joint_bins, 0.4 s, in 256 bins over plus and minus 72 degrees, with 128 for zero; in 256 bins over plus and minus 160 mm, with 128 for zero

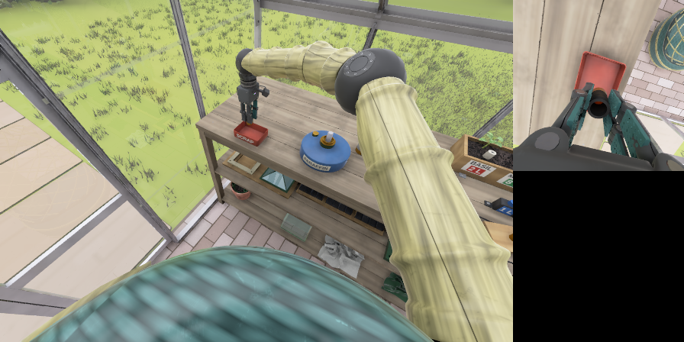R joints 105 -21 55 49 -51 -71 -23, 793 378 120, 0 0 -100, -99 13 0, 28. Torso joints 658. Camera 119 32 680, 56 26 -78, 42 -91 0

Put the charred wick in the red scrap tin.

127 128 127 127 128 129 127 57 128
